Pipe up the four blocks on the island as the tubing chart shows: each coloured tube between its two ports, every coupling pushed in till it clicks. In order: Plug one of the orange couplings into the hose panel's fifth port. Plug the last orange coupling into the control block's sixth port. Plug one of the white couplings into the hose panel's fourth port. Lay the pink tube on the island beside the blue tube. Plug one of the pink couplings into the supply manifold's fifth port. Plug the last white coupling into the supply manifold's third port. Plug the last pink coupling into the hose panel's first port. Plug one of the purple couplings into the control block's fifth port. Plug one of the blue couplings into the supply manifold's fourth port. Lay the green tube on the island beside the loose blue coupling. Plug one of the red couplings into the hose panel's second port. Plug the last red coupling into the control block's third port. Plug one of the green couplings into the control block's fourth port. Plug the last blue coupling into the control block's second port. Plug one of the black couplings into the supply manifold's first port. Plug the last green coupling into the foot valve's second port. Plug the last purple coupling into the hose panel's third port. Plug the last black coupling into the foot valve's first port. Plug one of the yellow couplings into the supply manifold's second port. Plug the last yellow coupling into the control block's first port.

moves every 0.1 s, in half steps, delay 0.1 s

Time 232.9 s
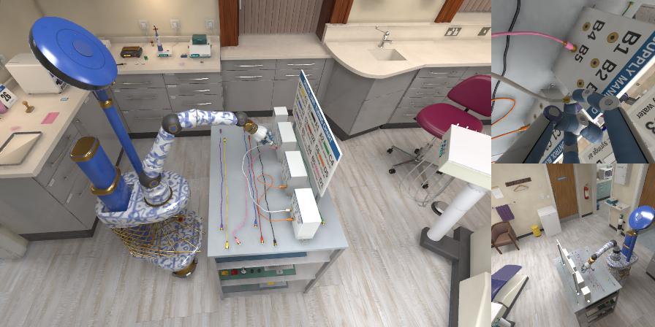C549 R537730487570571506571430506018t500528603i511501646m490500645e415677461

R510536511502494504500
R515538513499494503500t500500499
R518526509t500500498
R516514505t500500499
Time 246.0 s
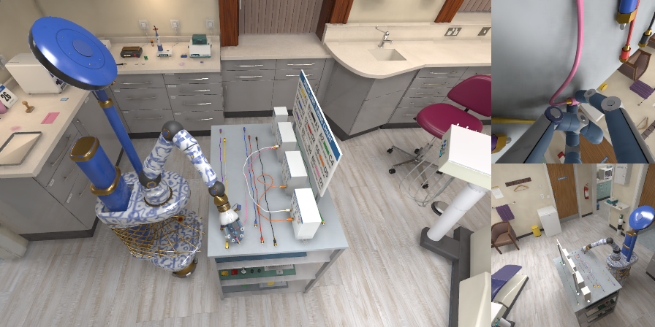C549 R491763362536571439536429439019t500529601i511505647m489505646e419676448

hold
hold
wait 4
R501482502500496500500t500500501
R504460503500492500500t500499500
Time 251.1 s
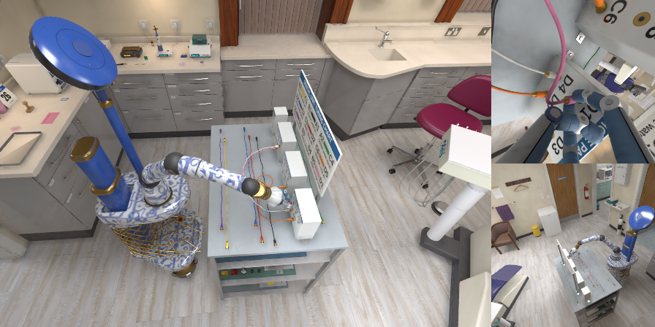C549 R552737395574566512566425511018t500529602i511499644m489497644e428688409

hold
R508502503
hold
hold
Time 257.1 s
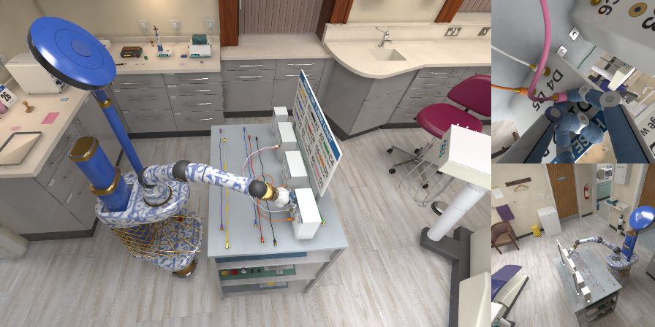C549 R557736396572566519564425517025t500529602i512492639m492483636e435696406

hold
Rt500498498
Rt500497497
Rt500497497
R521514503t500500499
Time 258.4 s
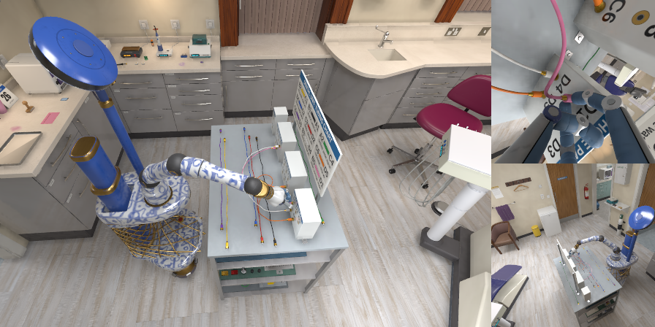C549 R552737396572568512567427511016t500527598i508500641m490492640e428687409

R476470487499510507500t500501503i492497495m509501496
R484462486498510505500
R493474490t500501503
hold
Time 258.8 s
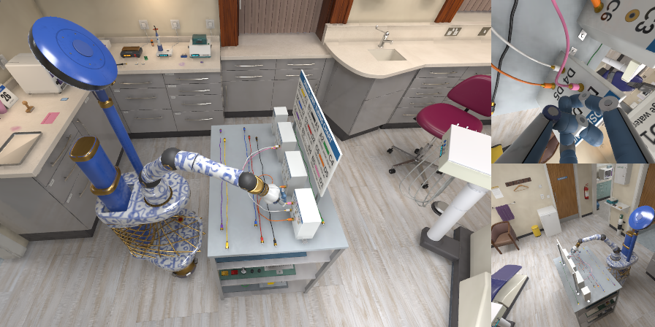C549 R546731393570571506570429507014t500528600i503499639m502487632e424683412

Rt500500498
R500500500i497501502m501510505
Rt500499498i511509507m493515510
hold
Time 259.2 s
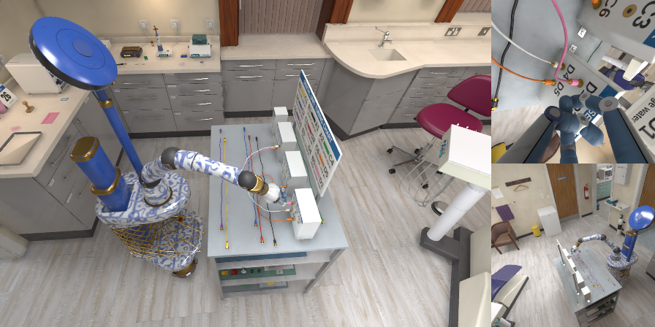C549 R545730392570571506571429506012t500528599i503502641m503490634e424683413

Ri511505503m491511508
Rt500500501i506503502m490508506
Rm490507504
Rt500501502m490506504
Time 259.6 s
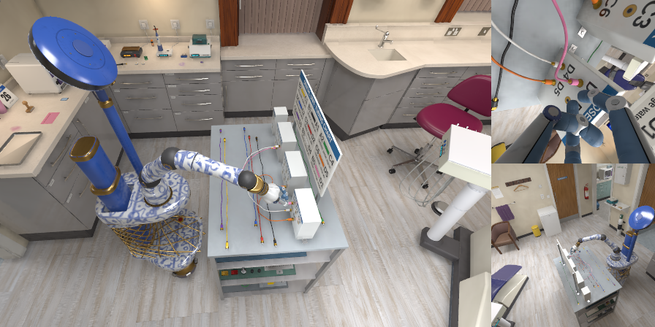C549 R545730392570571506571429506018t500527599i515509646m494503643e424683413

Rt500501502m493505502
hold
Rt500499498
hold
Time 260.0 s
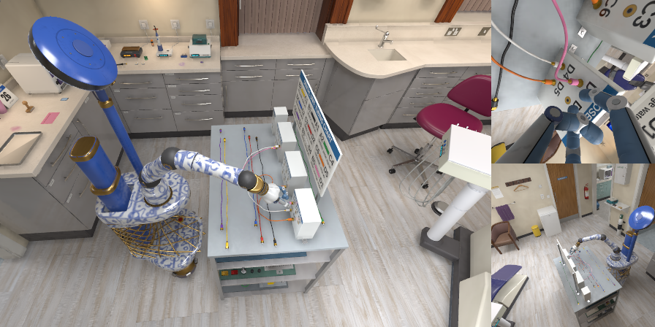C549 R545730392570571506571429506028t500528602i516510647m484509646e424683413

hold
hold
R497506508
R495512516
R495510513t500501501
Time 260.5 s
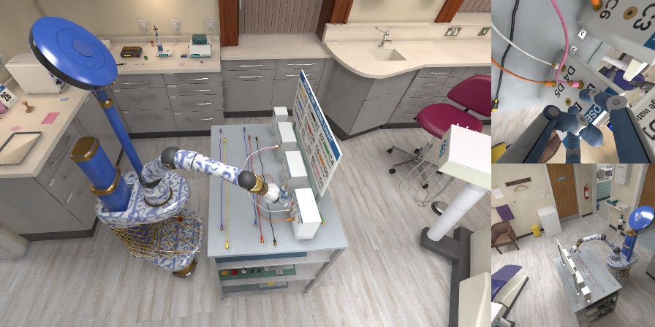C549 R545731394570571506571429506027t500527599i516510647m484510646e423682413

Rt500501502
Rt500501502
Rt500501502
R503500501
R515510504t500500501
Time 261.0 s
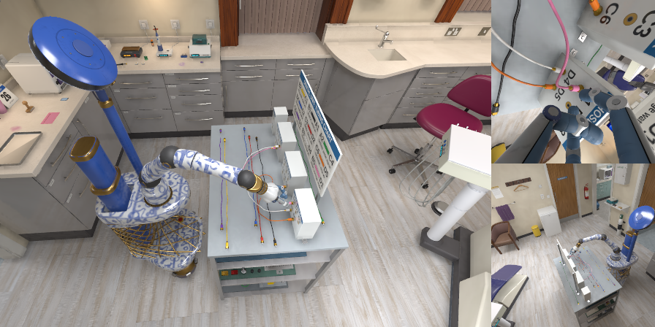C549 R545732395570571506571429506028t500529602i516510647m484510646e423682413

R526520507
R525524506
R517524503
R512522501
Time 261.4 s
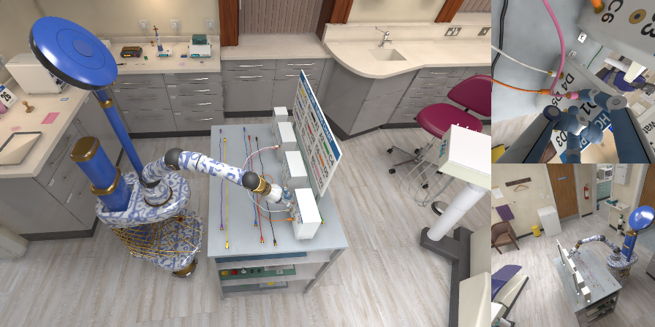C549 R549736396570571506571430506028t500528603i516510647m484510646e427685413

R507520501
R502512499
hold
hold
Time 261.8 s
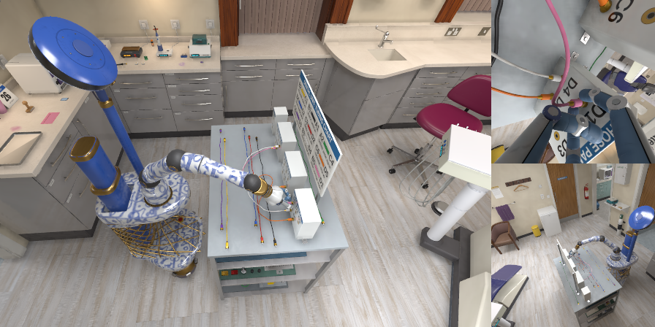C549 R550739396570571506571430506028t500529602i516510647m484510646e428687413

hold
Ri494496501m506496501
Ri491494497m509495498
Ri490494496m509494497
Ri488493494m512493494
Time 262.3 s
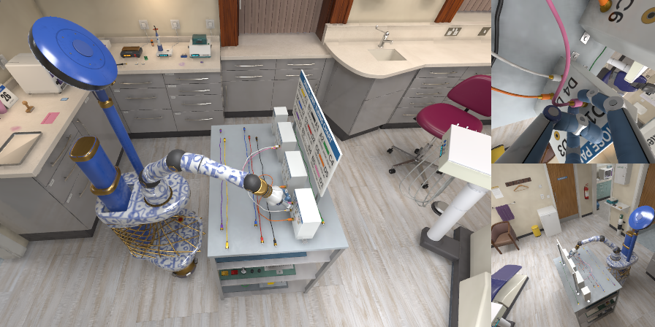C549 R550739396570571506571429506022t500528603i512507647m487507647e428687413

R498500501i487494493m513493493
Ri487494493
hold
Rt500500498i488495493m513495493
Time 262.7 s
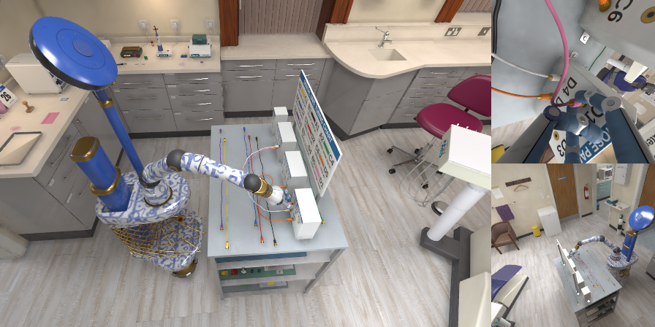C549 R551739396570571506570429506020t500528601i511505646m488505647e428687413

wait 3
R500500500
R504500500
R507500501
R507502501
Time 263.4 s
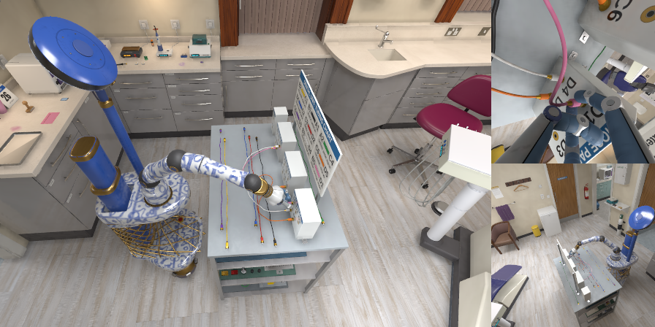C549 R551739396570571506571429506019t500528601i511504646m488504646e429687413

hold
hold
hold
R502502499500496500500
R502500499500494500500
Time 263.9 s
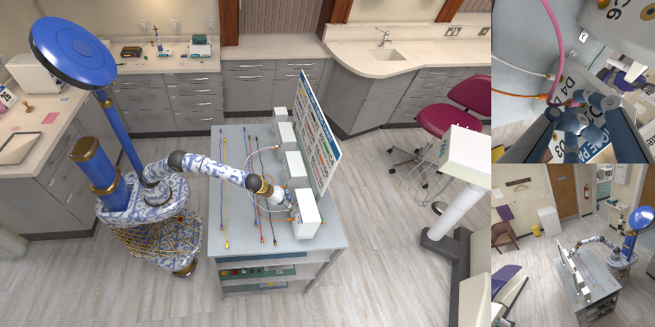C549 R552739396570571506570429507019t500528601i511502645m488502645e430688413

R504500498
R507500501
R510500502
R510500502
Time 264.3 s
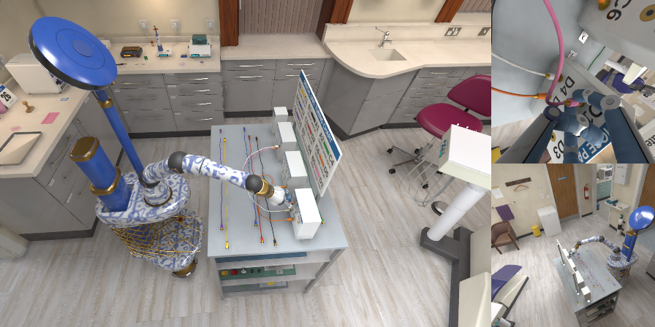C549 R552739396570571508570429508018t500528601i512500644m488500644e430689412

hold
R507502501
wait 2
R510500502500498500500
R512498501
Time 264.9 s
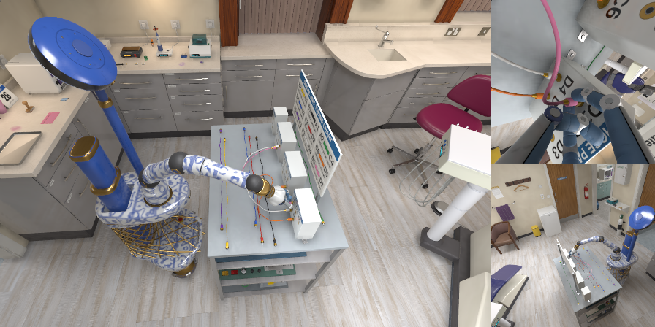C549 R553739396570571507570429508019t500528601i512499644m489499644e431689412

R514500502500498500500
R513500503
Rt500500501
R508502503t500500502
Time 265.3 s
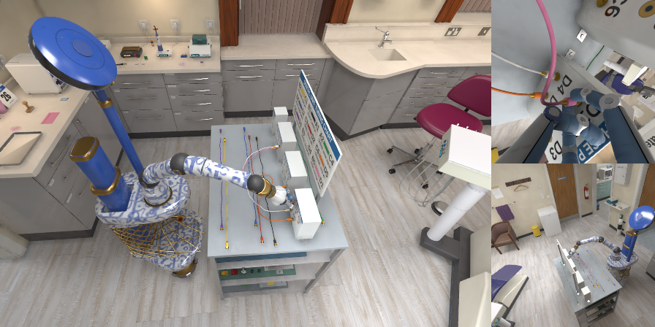C549 R554738396570571508571430509019t500528601i512497643m489497643e432691412

R508502503t500500501
Rt500499498
R505502502
R498502501
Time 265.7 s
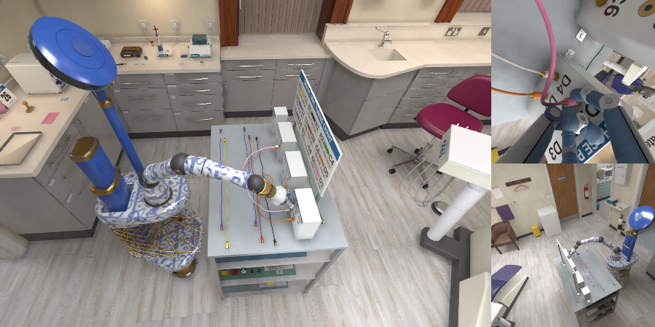C549 R554738396570571508570430509019t500528601i512497643m489497643e432691412

R489504501
R483504502
R480502501
R485500501
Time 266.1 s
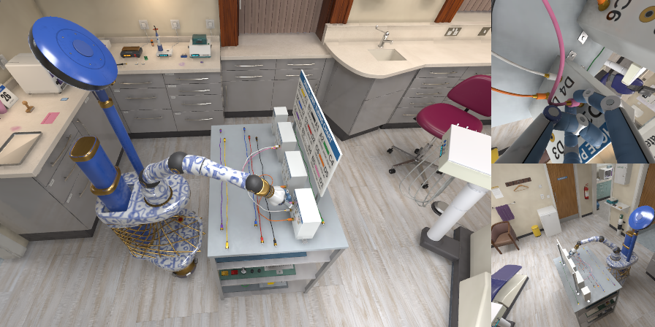C549 R552739396570571508570429509019t500527600i511504646m487504646e429688411

hold
hold
R495498498
Rt500500499i506503500m498501500
Rm496502500
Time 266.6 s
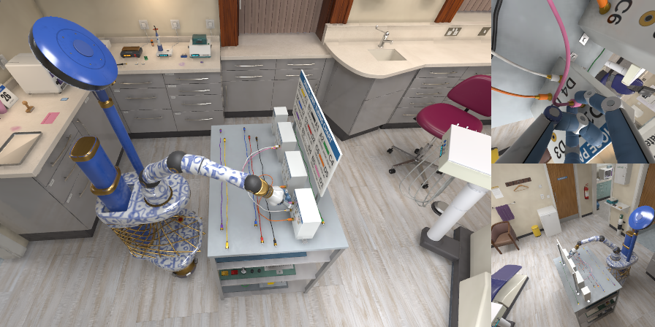C549 R551739396570571508570429509019t500527600i510505646m487505647e429687411

Ri506503499m495503500
Ri505503500m497502500
Ri501501501m500501500
Rt500500501i499500501m502500500
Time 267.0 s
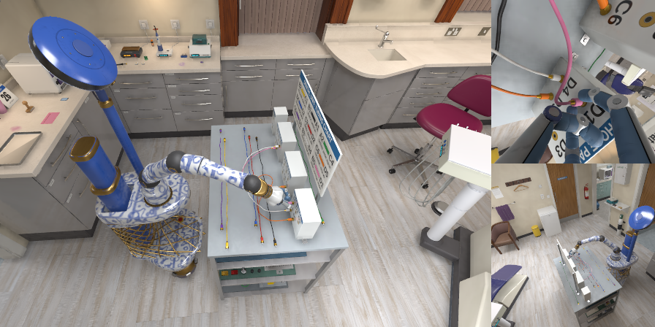C549 R550739396570571508570429509027t500527599i516508645m483508647e428687411

hold
Rt500501502m502500500
Rt500501502
Rt500501503
hold
Rt500500501
hold
R497496499
R486482498502502499500
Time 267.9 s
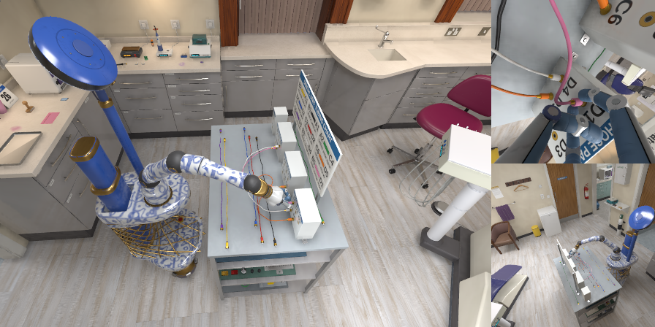C549 R550739396570571508570430509026t500528603i516508646m485508647e428687411

R472466498502506499500
R456464497500516500500
R445470493500528500500
R440476492500534500500
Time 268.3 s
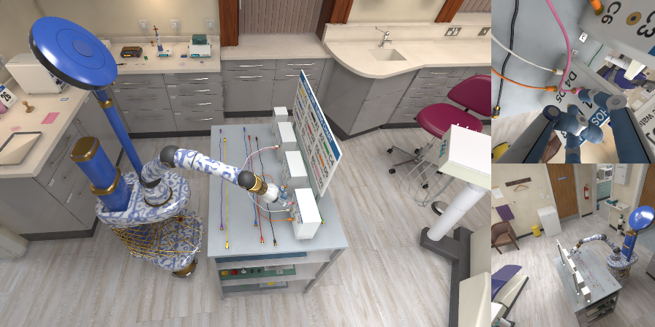C549 R543733395571570503570429503026t500529603i516508646m485508647e423682414

R439482490499536503500
R437486491499536503500
R435488490500536500500
R434490488500536500500
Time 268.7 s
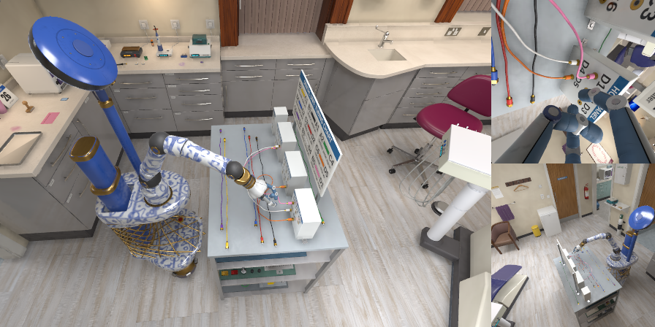C549 R530729392569570484568429484026t500528603i516508646m485508647e412672424

R437494489499538503500
R437496489499538503500
R438498488499536503500
R436498487499538503500
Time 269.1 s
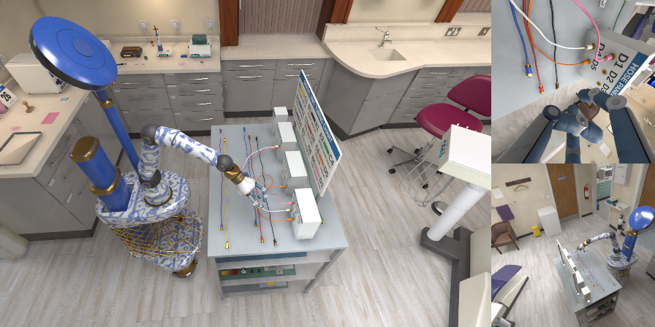C549 R516728389563570467562429467026t500529603i516508646m485508647e402668433

R437500489499538503500
R438504488499538503500
R438506488498538501500
R440512487498538501500
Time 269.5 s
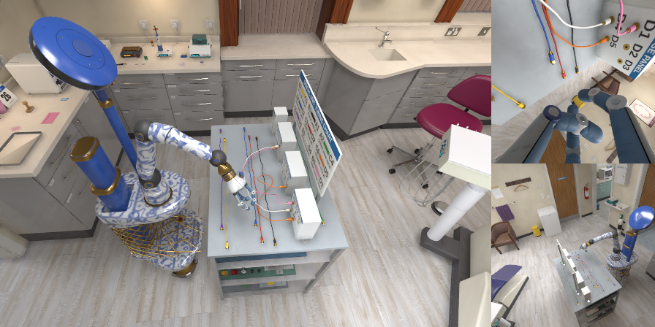C549 R502729385552571452551429451026t500528603i516508646m485508647e395665436

R442518486501538502500
R445524487501538502500
R447530488499538503500
R450538489498538501500
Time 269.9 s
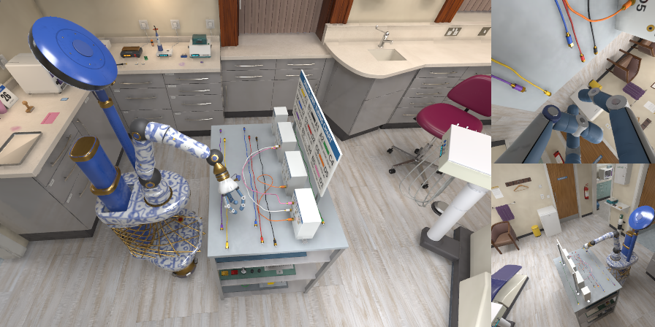C549 R489733382537571440536429439026t500529603i516508646m485508647e391665437

R455544491498536501500
R460548491501538502500
R462550490501538502500
R464552491500536500500
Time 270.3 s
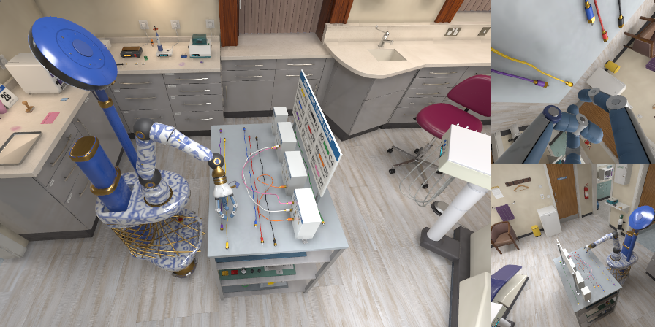C549 R479743380519571432519429432026t500528603i516508646m485508647e394665438

R465554493498530501500
R475554494501518502500
R485550496
R492530497
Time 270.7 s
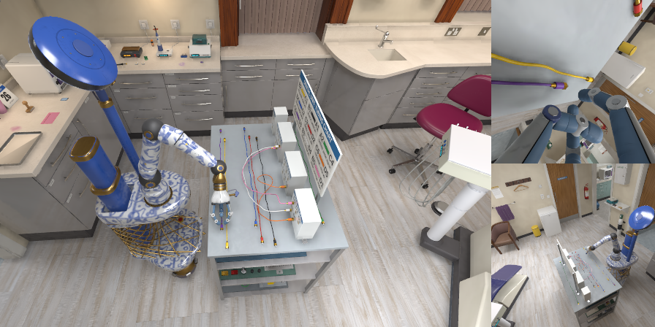C549 R473754378506571430506429429026t500528603i516508646m485508647e401667440

R497510499
hold
hold
R502516504500504500500
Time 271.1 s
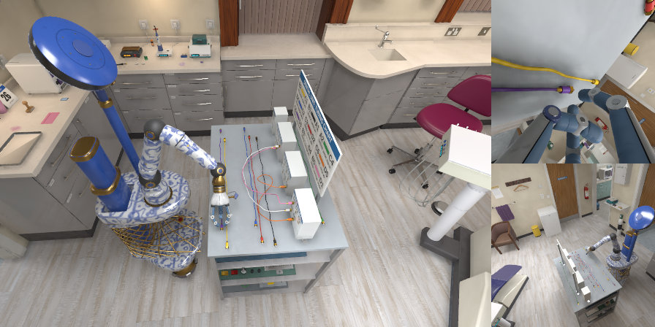C549 R472757378506571430507430429026t500529603i516508646m485508647e403668441

R504534507500508500500
R504538507
R501530502
R499518498
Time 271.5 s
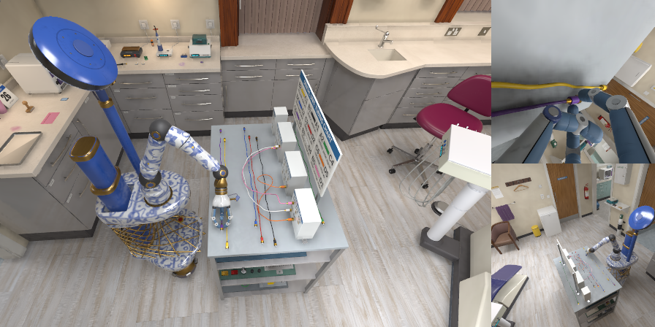C549 R473763379504571430504429429026t500528603i516508646m485508647e408670442

R500506500i499500501
R500504500500500500500i500498501m499498500
Ri500496502m498496500
Ri500494501m498494499
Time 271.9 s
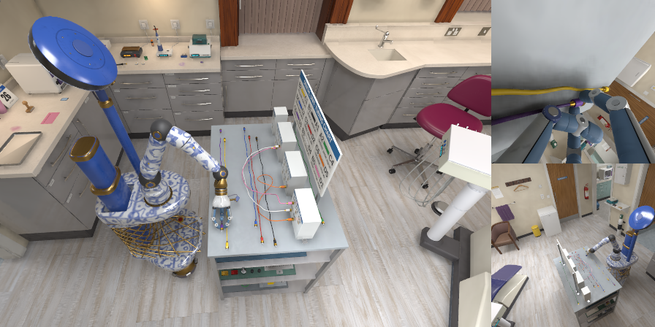C549 R473764379504570429504429430027t500529603i514511647m485510647e409670443

Ri498492501m500493499
Ri484486490m517487491
R498506496i483486489m518487488
Ri486487489m516489489
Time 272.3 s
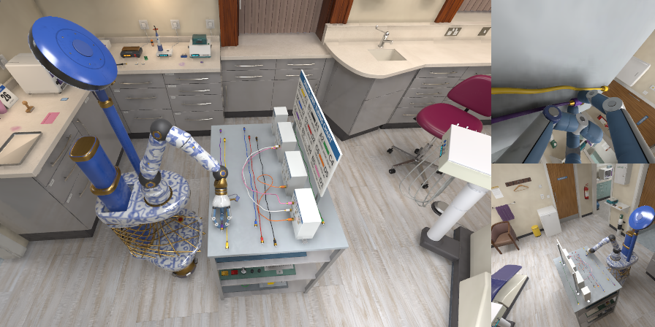C549 R473764379504570429504429430021t500528603i511508647m488507646e409670443

Ri488489492m512491492
Rm511492493
Ri488490493m510493494
Ri489489493
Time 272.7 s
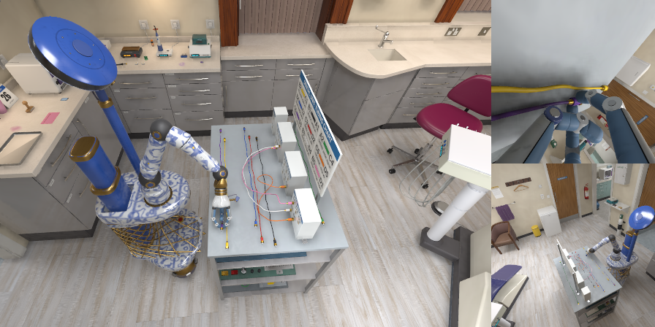C549 R473763379504570429504429430020t500528603i511507646m489505644e409670443

Rt500500498m509493494
Rt500500499i490489493
Rm508493495
Ri491489493
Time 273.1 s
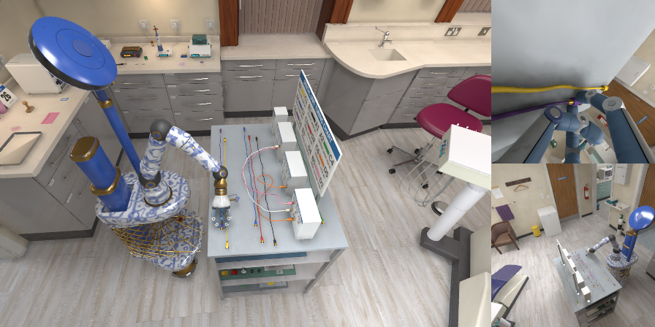C549 R473763379504570429504429430020t500528602i511507646m489505644e409670443

Rt500500501i491488494
Rm507493496
R501504502i492488494
R501500502m506493496
R501498502
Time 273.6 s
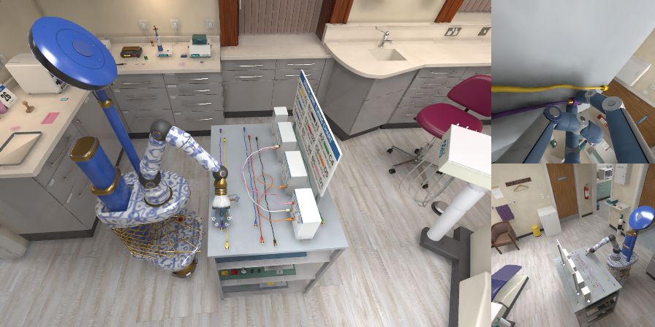C549 R473763379504570429504429430019t500528603i511505646m489503644e409670443

Rt500500498
Ri493492495m507498497
hold
Ri487494494m515496493
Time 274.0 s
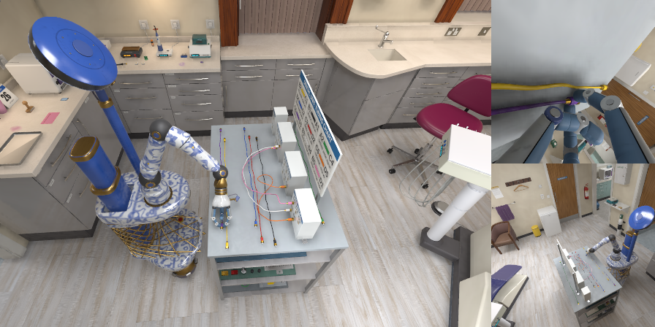C549 R473763379504570429504429430019t500528601i511502645m488501644e408670442

Rt500500501i483495492m517499494
Rm519503495
Rm520506495
Rt500500501m521506493
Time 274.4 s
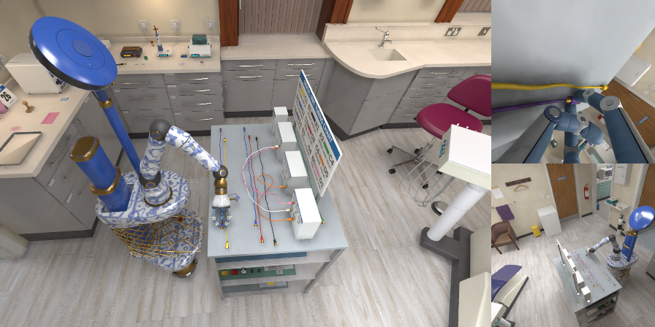C549 R473763379504571429504429430018t500529602i511503647m490503646e408670443

Rm523504491
Ri482493490m522502490
Rt500500499i481493489m521500490
hold
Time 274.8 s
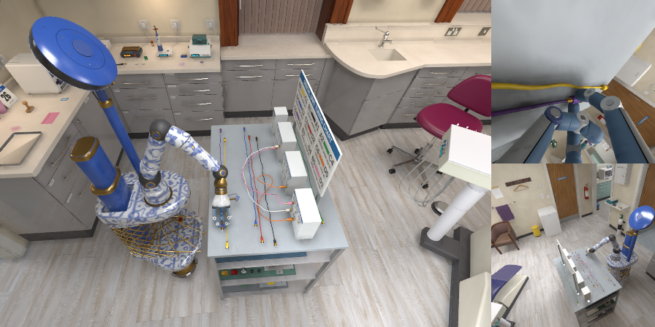C549 R473763379504571429504429430019t500528602i513504648m492506646e408670442

hold
hold
R502478499t500500501
R504452500500496500500
R510436511500484500500i482495490
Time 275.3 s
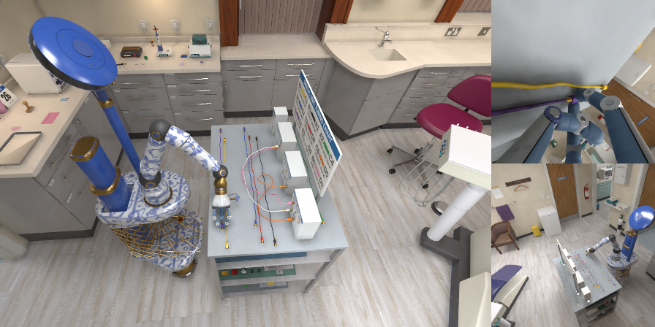C549 R473760379504571429504429429013t500529602i506499644m500508644e405669442

R517434521500472500500
R524436526500468500500
R518458518500478500500
Rt500500499
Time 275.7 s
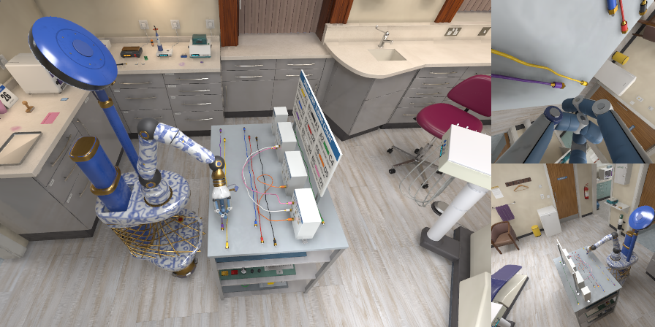C549 R476748383516571431516429431017t500528602i495494636m507510641e396666439

hold
hold
R489510492500506500500
R481522485500512500500t500500501
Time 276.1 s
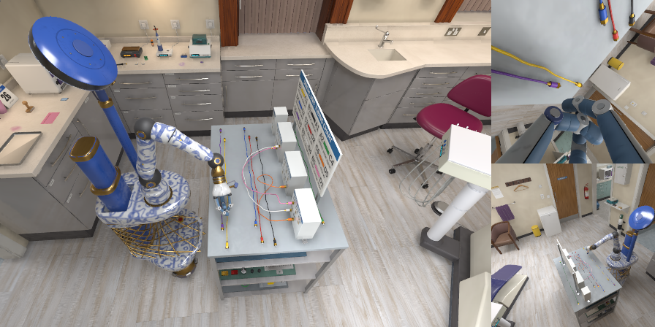C549 R477746384518571432518429432017t500529601i495494636m507510641e394665439

R480532481500518500500
R483540484500520500500
R490540489500518500500
R496534497500512500500
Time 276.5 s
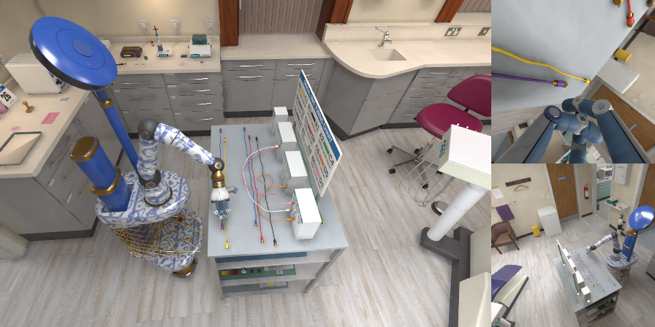C549 R473752380511571430510429430017t500529602i495494636m507510641e399667440

R500520500500506500500
Rt500500499
hold
hold
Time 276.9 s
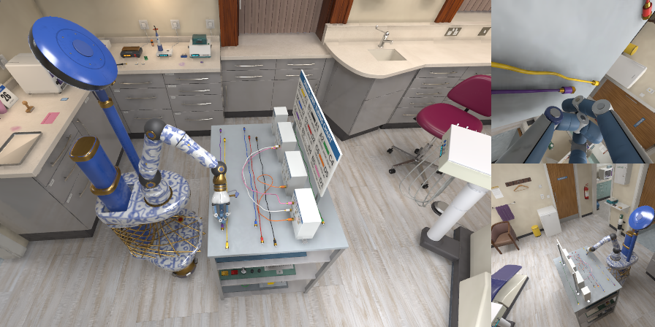C549 R473757380506571430506429430017t500529602i495494636m507510641e403668441

Ri516512510m480497505
Ri515512509
Rt500500501i515512509m481499505
Ri511509505m491500502
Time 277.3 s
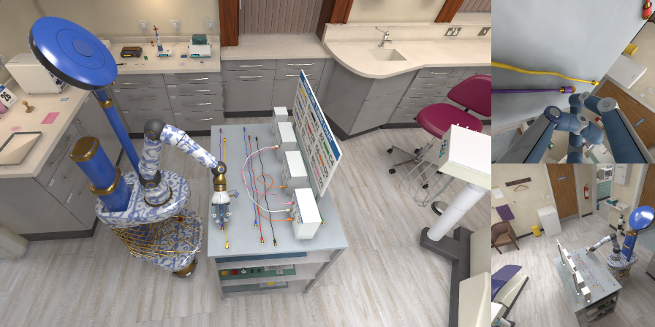C549 R473757380507571430506429430015t500529602i506502643m491508645e403668441

Rm496501501
hold
hold
Rt500500499i501501500
hold
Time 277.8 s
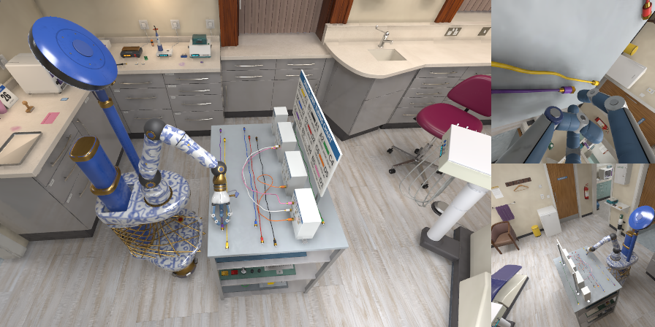C549 R473757380507571430506429430026t500529602i514508646m485509647e403668441

hold
R501518497
R500536496
R500538496t500500501
R499532498
